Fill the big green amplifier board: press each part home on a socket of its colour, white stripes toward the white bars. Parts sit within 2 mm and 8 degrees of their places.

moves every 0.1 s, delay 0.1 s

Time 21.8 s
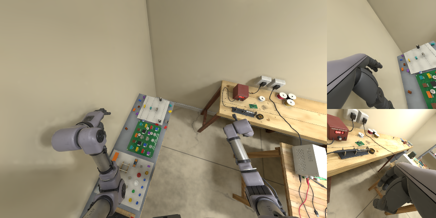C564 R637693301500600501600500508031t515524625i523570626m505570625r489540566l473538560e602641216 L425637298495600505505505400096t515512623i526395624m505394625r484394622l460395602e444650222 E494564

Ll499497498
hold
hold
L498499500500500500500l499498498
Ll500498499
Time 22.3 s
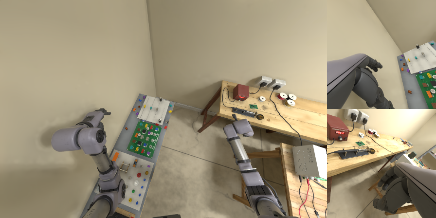C564 R637693300500600501600500508031t515524625i523570626m505570625r489540566l473538560e602641216 L426637298494600505504505400096t515512623i526395624m505394625r484394622l460396602e444650222 E494564

Ll499497498
L499500500l499496497
Ll500499499
hold
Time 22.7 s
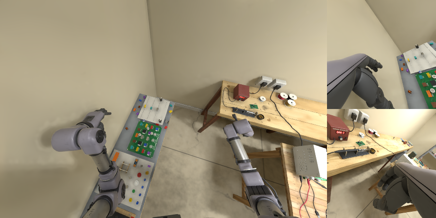C564 R637693300499600501600500508031t515524625i523570626m505570625r489540566l473538560e602641216 L426637298494600505504505400096t515512623i526395624m505394625r484394622l460396602e444650222 E494564

Ll500499499
hold
hold
hold
L500500500500500500500
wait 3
Ll500498499
Ll500499499
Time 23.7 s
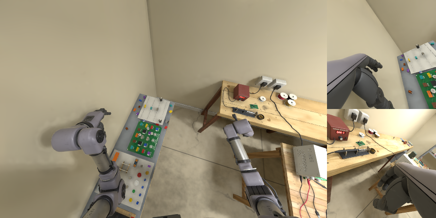C564 R637693300499600501600500508031t515524625i523570626m505570625r489540566l473538560e602641216 L425637298494600505504505400096t515512623i526395624m505394625r484394622l460399603e444650222 E494564

B499499504
B498498508
Ll500499500 B498498509
B499499506
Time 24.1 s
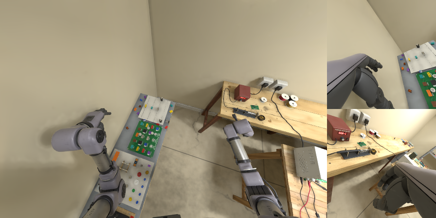C564 R637693301500600501600500508031t515524625i523570626m505570625r489540566l473538560e602641216 L426637298494600505504505400096t515512623i526395624m505394625r484394622l460399603e444650222 E494564

hold
hold
hold
L499500500500500500500
hold
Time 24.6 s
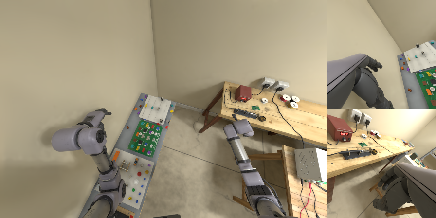C564 R637693300499600501600500508031t515524625i523570626m505570625r489540566l473538560e602641216 L426637298494600505503505400096t515512623i526395624m505394625r484394622l461399604e444650222 E494564

Ll500498499
hold
Ll499497498
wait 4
Ll499496498
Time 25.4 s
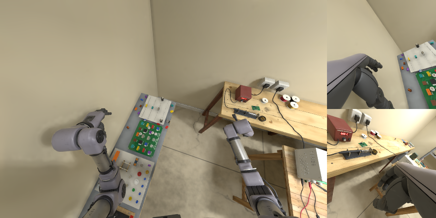C564 R637693300499600501600500508031t515524625i523570626m505570625r489540566l473538560e602641216 L426637298494600505502505400096t515512623i526395624m505394625r484394622l461399604e444650222 E494564

L500500500500500500500
Ll499496497
hold
Ll499496498
Ll499497499
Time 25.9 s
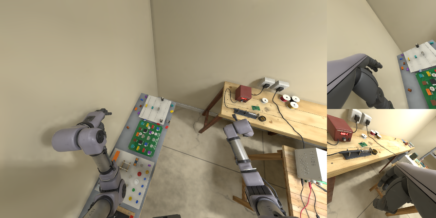C564 R637693300499600501600500508031t515524625i523570626m505570625r489540566l473538560e602641216 L426637298494600505502505400096t515512623i526395624m505394625r484394622l460397602e445650222 E494564

R499498499 Ll499495497
R497494497500501500500 Ll500498499
R494492493500503500500 Ll500499499
R488494487500504500500
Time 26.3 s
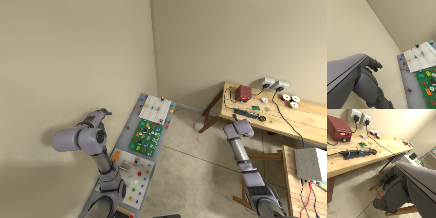C564 R636691299500600501600500507031t515524625i523570626m505570625r489540566l473538560e603640214 L426637298494600505502505400096t515512623i526395624m505394625r484394622l460397603e445650222 E494564

R483498480500504500500
R478503474500505501500 Ll500499500
R477508473499506501500
R480514478499505500500 Ll500501500
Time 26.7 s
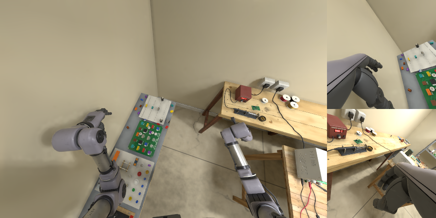C564 R629691291499600501600501500031t515524625i523570626m505570625r489540566l473538560e600642208 L426637298494600505502505400096t515512623i526395624m505394625r484394622l460397602e445650222 E494564

R485520484500504500500 Ll500500499
R491528489500503501500 Ll500501500
R495532494500502501500
R498529498 Ll500502502
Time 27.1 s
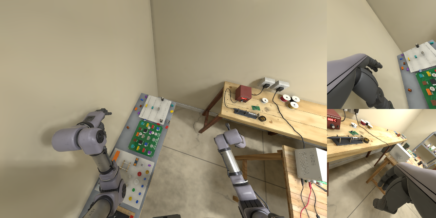C564 R622701283499600501600501493031t515524625i523570626m505570625r489540566l473538560e591646203 L426637298494600505502505400096t515512623i526395624m505394625r484394622l460398602e445650222 E494564

R499522500 Ll501503502
R500511501 Ll501504502
R500503500 Ll500500499
Ll499497499
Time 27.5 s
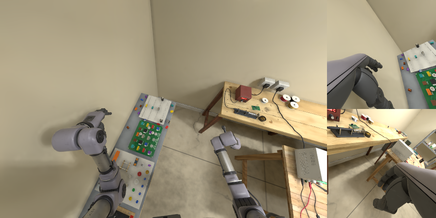C564 R622709283498600501600502493031t515524625i523570626m505570625r489540566l473538560e588647204 L426637298494600505502505400096t515512623i526395624m505394625r484394622l461402605e445650222 E494564

hold
Ll500498499
hold
B500500502
Ll499498499 B500500506
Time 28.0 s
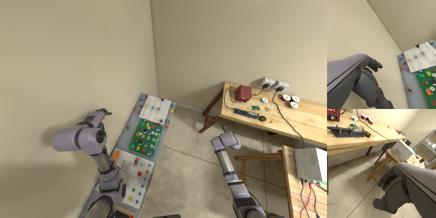C564 R622709283499600501600501493031t515524625i523570626m505570625r489540566l473538560e588647204 L426637298494600505502505400096t515512623i526395624m505394625r484394622l460399603e445650222 E494564

Ll499497499 B499499508
hold
Ll500499500
hold
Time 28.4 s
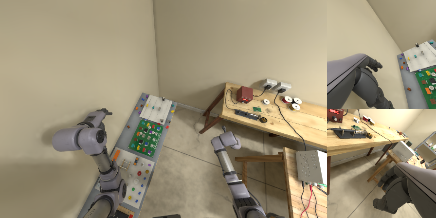C564 R622709284499600501600501494031t515524625i523570626m505570625r489540566l473538560e589647204 L426637296494600505502505400096t515512623i526395624m505394625r484394622l460398603e445650220 E494564

hold
hold
L499500500500500500500l500499500
hold
Ll500498499
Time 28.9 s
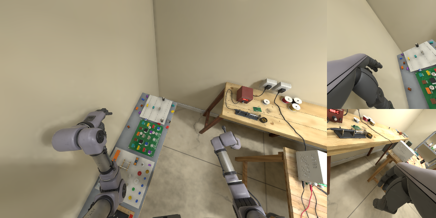C564 R621709284499600501600501494031t515524625i523570626m505570625r489540566l473538560e589647204 L426637296494600505501505400096t515512623i526395624m505394625r484394622l461399604e445650220 E494564

hold
hold
hold
Ll499497498
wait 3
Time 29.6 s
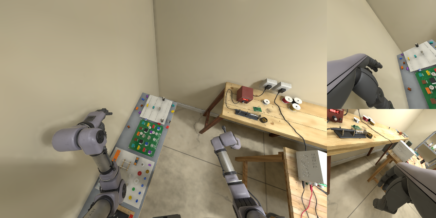C564 R621709284499600501600501494031t515524625i523570626m505570625r489540566l473538560e589647204 L426637296494600505501505400096t515512623i526395624m505394625r484394622l461399604e445650220 E494564

L500500500500500500500
Ll499496497
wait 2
Ll499496497
Ll499495497 B500500501
B498500505
B497500508
hold
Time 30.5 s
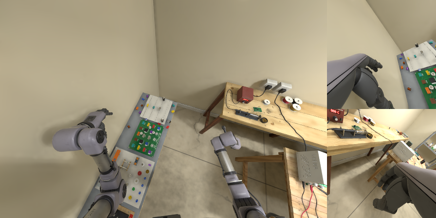C564 R621709284499600501600501495031t515524625i523570626m505570625r489540566l473538560e589647204 L427638296494600505501505400096t515512623i526395624m505394625r484394622l460397603e446650220 E494564

hold
hold
Ll500498499
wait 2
L499500500500500500500
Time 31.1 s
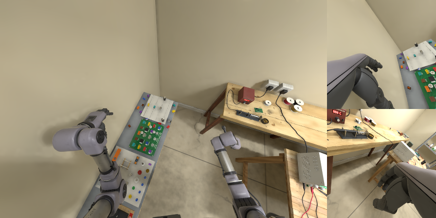C564 R622709284499600501600501494031t515524625i523570626m505570625r489540566l473538560e589647204 L427638296494600505499505400096t515512623i526395624m505394625r484394622l460397603e446650220 E494564

hold
hold
Ll500499499
hold
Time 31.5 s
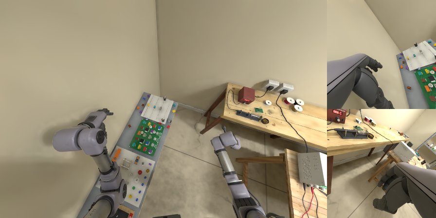C564 R621709284499600501600501494031t515524625i523570626m505570625r489540566l473538560e589647204 L427638296494600505498505400096t515512623i526395624m505394625r484394622l460397603e446650220 E494564

hold
Ll499496498
hold
Ll499497498
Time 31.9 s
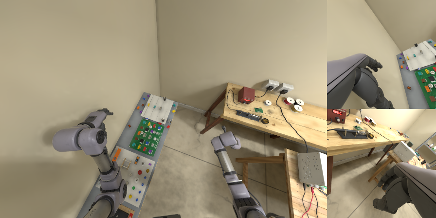C564 R621709284499600501600501494031t515524625i523570626m505570625r489540566l473538560e589647204 L427638296494600505499505400096t515512623i526395624m505394625r484394622l460396602e446650220 E494564

Ll500500499
L500500500500500500500l500501500
L500500500l500501501
Ll501503502
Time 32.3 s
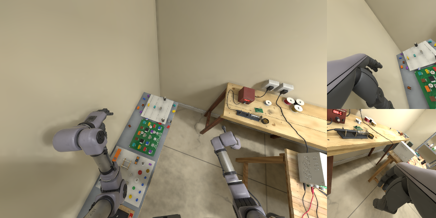C564 R621709284499600501600501494031t515524625i523570626m505570625r489540566l473538560e589647204 L427638296494600505498505400096t515512623i526395624m505394625r484394622l460397602e446650220 E494564

Ll500502501
Ll500501501
Ll500499500
B499500503
B499500506
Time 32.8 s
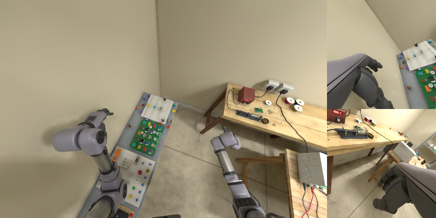C564 R621709284499600501600501494031t515524625i523570626m505570625r489540566l473538560e589647204 L427638296494600505499505400096t515512623i526395624m505394625r484394622l460398603e446650220 E494564

hold
Ll500499499
hold
hold
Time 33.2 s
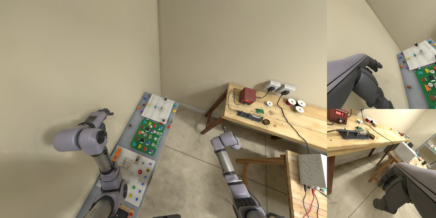C564 R622715284499600501600501495031t515524625i523570626m505570625r489540566l473538560e590652204 L428643296494600505498505400096t515512623i526395624m505394625r484394622l461400604e447656220 E494564

L500500500500500500500
hold
Ll499496498
hold
Ll499497499
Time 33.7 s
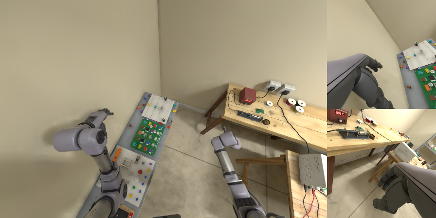C564 R622715284499600501600501495031t515524625i523570626m505570625r489540566l473538560e590652204 L428643296494600505498505400096t515512623i526395624m505394625r484394622l461400604e447656220 E494564

Ll499497499
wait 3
Ll499497498
L500500500
Ll499496498
hold
hold
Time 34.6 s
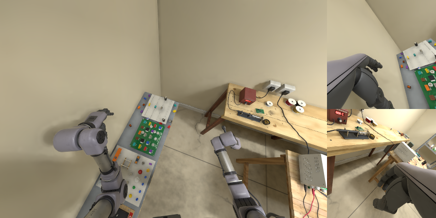C564 R622715284499600501600501495031t515524625i523570626m505570625r489540566l473538560e590652204 L428643296494600505498505400096t515512623i526395624m505394625r484394622l460399604e448656220 E494564

hold
B500500502
B499499505
Ll500499499 B498499509
B498499508
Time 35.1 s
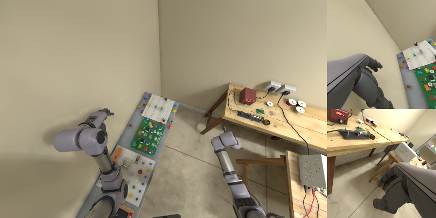C564 R622715285499600501600501495031t515524625i523570626m505570625r489540566l473538560e590652205 L428643296494600505498505400096t515512623i526395624m505394625r484394622l460397603e448656219 E494564

hold
hold
L499500500500500500500l500499500
Ll500498499
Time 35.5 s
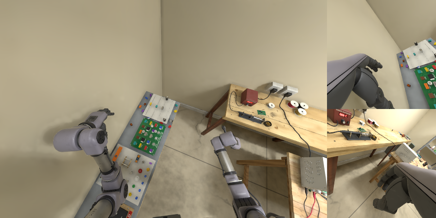C563 R619711285499600501600501494031t515524625i523570626m505570625r489540566l473538560e586649206 L426639298493600506496505400096t515512623i526395624m505394625r484394622l460399603e445652222 E494564

hold
hold
hold
Ll499496498
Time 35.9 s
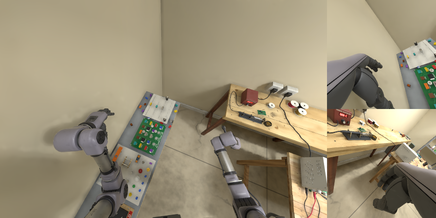C563 R619711285499600501600501494031t515524625i523570626m505570625r489540566l473538560e587649206 L426640298493600506496505400096t515512623i526395624m505394625r484394622l461400604e445652222 E494564

hold
Ll499495497
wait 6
Ll499496497
hold
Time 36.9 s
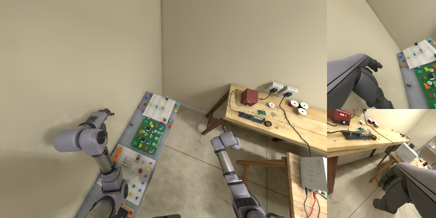C563 R619711285499600501600501494031t515524625i523570626m505570625r489540566l473538560e587649206 L426640298494600506496505400096t515512623i526395624m505394625r484394622l460399604e445652222 E494564

R500497498500501500500
R500492495500502500500 L500500500l499495497
R501492488500504500500
R503495479500506500500 Ll499495497
R504497469500508500500
